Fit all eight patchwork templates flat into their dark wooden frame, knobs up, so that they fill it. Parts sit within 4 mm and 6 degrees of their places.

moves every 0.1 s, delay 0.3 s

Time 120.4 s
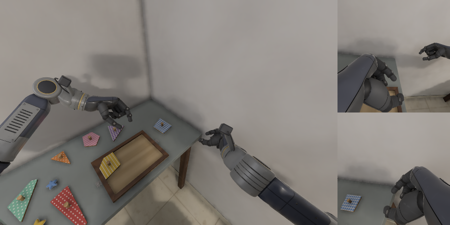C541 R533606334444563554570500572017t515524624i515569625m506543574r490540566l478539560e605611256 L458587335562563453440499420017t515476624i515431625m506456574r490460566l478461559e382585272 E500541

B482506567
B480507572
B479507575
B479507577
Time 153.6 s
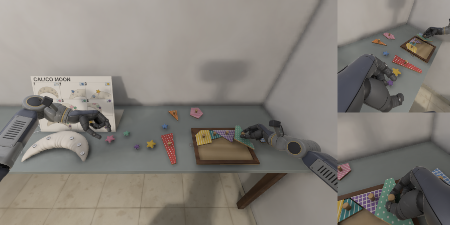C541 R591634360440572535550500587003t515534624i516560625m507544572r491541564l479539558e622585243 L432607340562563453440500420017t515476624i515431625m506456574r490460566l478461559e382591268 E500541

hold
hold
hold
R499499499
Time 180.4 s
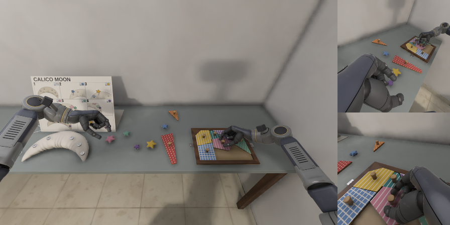C541 R567642356432571483475499597016t515524624i515568626m506544573r490540565l479539558e607606262 L432607339562563453440500420017t515476624i515431625m506456574r490460566l478461559e383591268 E500541

R500498499
R500496499
R500492499
R500486499
R499481500500501500500e507491500
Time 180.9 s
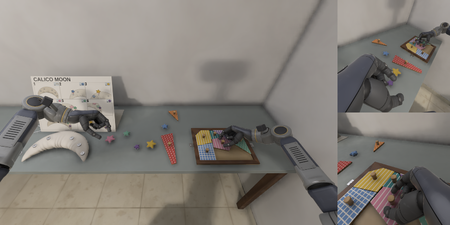C541 R567642356432571483475499597018t515524624i515569626m506544574r490540566l479539559e607606262 L432607339562563453440500420017t515476624i515431625m506456574r490460566l478461559e383591268 E500541

R496478503500503500500
R492478507500506500500
R486481512500511500500
R482484516500515500500
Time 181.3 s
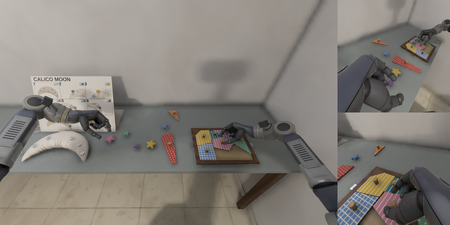C541 R566635356432571484476499597018t515524624i515569626m506544574r490540566l479539559e609604262 L432607339562563453440500420017t515476624i515431625m506456574r490460566l478461559e383591268 E500541

R480486518500517499500
R478487520500517499500e504488508
R477490520500518500500
R477493520500518501500
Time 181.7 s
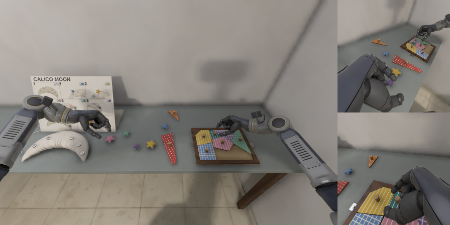C541 R560628363430572497494499600018t515524624i515569626m506544574r490540566l479539559e611601262 L432606339562563453440500420017t515476624i515431625m506456574r490460566l478461559e383591268 E500541

R477496520500518501500
R477499520500518500500
R477500520500518500500
R477499520500518500500
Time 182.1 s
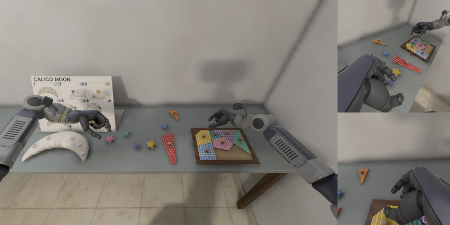C541 R550624373432572515521499598018t515524624i515569626m506544574r490540566l479539559e612597267 L432607339562563453440500420017t515476624i515431625m506456574r490460566l478461559e383591268 E500541

R477500520500519500500
R478501521500519500500
R478503521500519500500e467508528
R478505520500518500500e466503529
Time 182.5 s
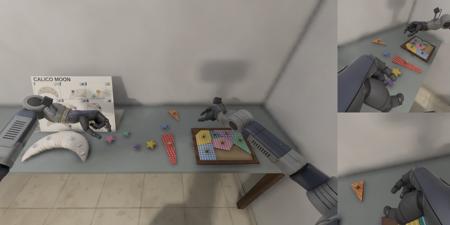C541 R540624383438572532545499589018t515524624i515570626m506544574r490540566l479539559e605599277 L432607339562563453440500420017t515476624i515431625m506456574r490460566l478461559e383591268 E500541

R479505519500517500500
R482505518500516500500
R486503513500512500500
R491501507500508500500
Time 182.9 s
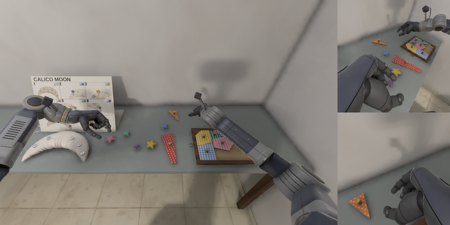C541 R530626393449572547567500574018t515524624i515570626m506544574r490540566l479539559e591602289 L432607339562563453440500420017t515476624i515431625m506456574r490460566l478461559e383591268 E500541

R497500503500504500500
hold
hold
R496502502
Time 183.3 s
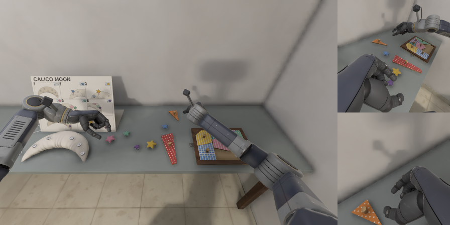C541 R525627398457572554578500562018t515524624i515569626m506544574r490540566l479539559e579602296 L433607339562563453440500420017t515476624i515431625m506456574r490460566l478461559e383591267 E500541

R490506507
R483510513
R477514518
R475515520e469490516
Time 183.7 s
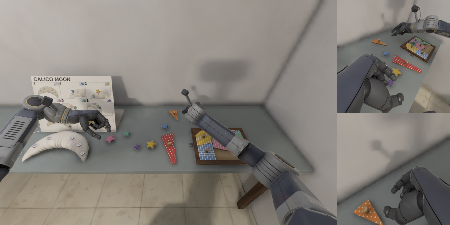C541 R523628400457572554578500562018t515524624i515570626m506544574r490540566l479539559e578602298 L432607339562563453440500420017t515476624i515431625m506456574r490460566l478461559e383591268 E500541

R476515518e469489514
R483515513
R489513508
R494512504
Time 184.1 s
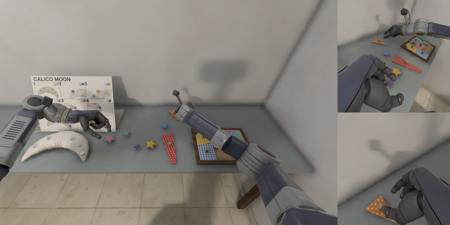C541 R513634408457572554578500562018t515524624i515570626m506544574r490540566l479539559e567599303 L433607339562563453440500420017t515476624i515431625m506456574r490460566l478461559e383591267 E500541

R497511502
R499509501
R499505500
R500502499
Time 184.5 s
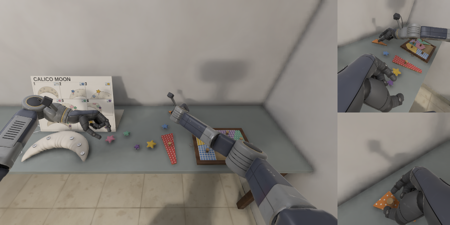C541 R508640412457572554578500562018t515524624i515570626m506544574r490540566l479539559e558598305 L433607339562563453440500420017t515476624i515431625m506456574r490460566l478461559e383591267 E500541

hold
R501499499
hold
Rt500506500i500494500
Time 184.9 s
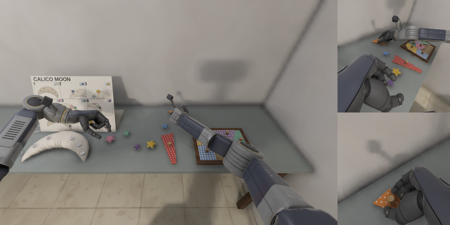C541 R507643412457572554578500562018t515524624i515570626m506544574r490540566l479539559e556598305 L433607339562563453440500420017t515476624i515431625m506456574r490460566l478461559e383591267 E500541

R500500499
Rt500506500i500493500
Rt500505500i501493500
Rt500504500i501493500
Rt500505500i501493500
Rt500502499i500496499
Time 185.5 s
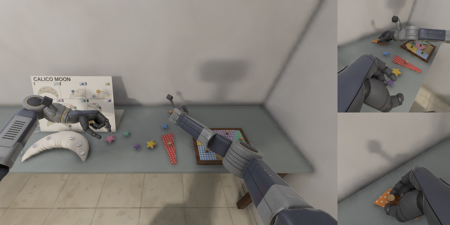C541 R507643412457572554578500562008t515530625i515563626m506544574r490540566l479539559e555598305 L433607339562563453440500420017t515476624i515431625m506456574r490460566l478461559e383591267 E500541

Rt500502499m500500499r500500499l500500499
R501499499m500500498r500500498
R501496499
R501490499l500500499
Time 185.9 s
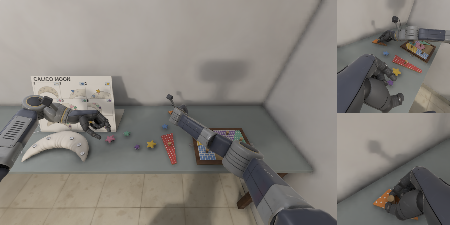C541 R507643412457572554578500562005t515532625i516558626m506544574r490540566l479539559e555598305 L433607339562563453440500420017t515476624i515431625m506456574r490460566l478461559e383591267 E500541

R502483498500499500500
R505479496
R513478490500497500500
R521478483500494500500e536503492
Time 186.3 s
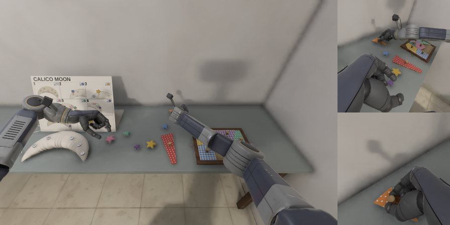C541 R507640412457572554578500562005t515532624i516558626m506544572r490540564l478539558e556598305 L433607339562563453440500420017t515476624i515431625m506456574r490460566l478461559e383591267 E500541

R531481475500492501500e548507483
R537483469500490501500e552510475
R540484466500489500500e550510469
R540487465500489500500e547508466
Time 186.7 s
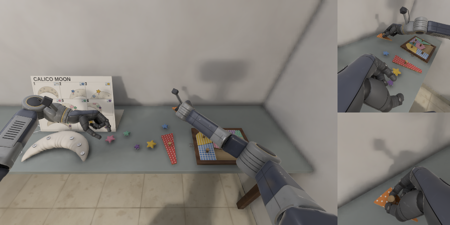C541 R514631407454572552574500567005t515532624i516558626m506544572r490540564l478539558e567598304 L433607339562563453440500420017t515476624i515431625m506456574r490460566l478461559e383591267 E500541

R541491465500488500500e544505463
R541495465500488500500e541503460
R541497465500488501500e537500457
R542499465499488501500e534496456
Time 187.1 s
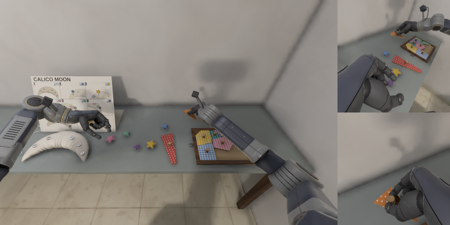C541 R531625392446572544563500578005t515532624i516558626m506544572r490540564l478539558e588602291 L432607339562563453440500420017t515476624i515431625m506456574r490460566l478461559e383591267 E500541

R542500465499488500500e532491456
R542501465500488500500e529487456
R542502465500488500500e525485456
R542504465500488500500e519488458
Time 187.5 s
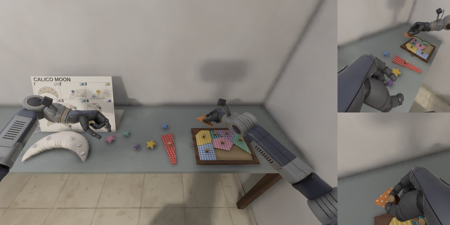C541 R549624377439572534549500587005t515532624i516558626m506544572r490540564l478539558e605603272 L432607339562563453440500420017t515476624i515431625m506456574r490460566l478461559e383591268 E500541

R542508465500489500500e511495460
R541510466499489501500
R538510469500489501500
R533512473500491500500
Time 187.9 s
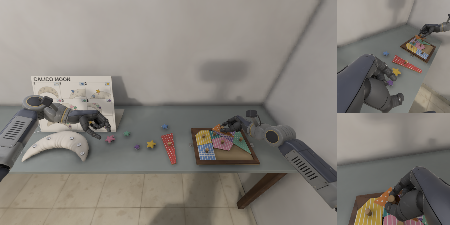C541 R566625362435572523533500594005t515532624i516558626m506544572r490540564l478539558e616598253 L432607339562563453440500420017t515476624i515431625m506456574r490460566l478461559e383591268 E500541

R523515480500494500500
R513516488500496500500
R506514495
R501510498
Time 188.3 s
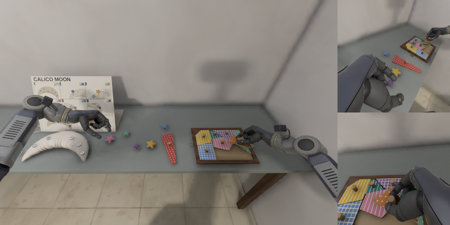C541 R582631349432572514520500598005t515532624i516558626m506544572r490540564l478539558e615601239 L432606340562563453440500420017t515476624i515431625m506456574r490460566l478461559e382591268 E500541

R500505499
hold
hold
hold
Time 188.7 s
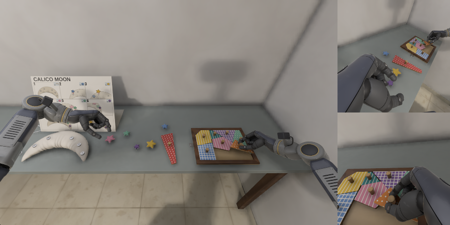C541 R584636347431572512517500599005t515532624i516558626m506544572r490540564l478539558e613604237 L432607340562563453440500420017t515476624i515431625m506456574r490460566l478461559e383591268 E500541

hold
hold
R499499499
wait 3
R499501497498499500500e504494502
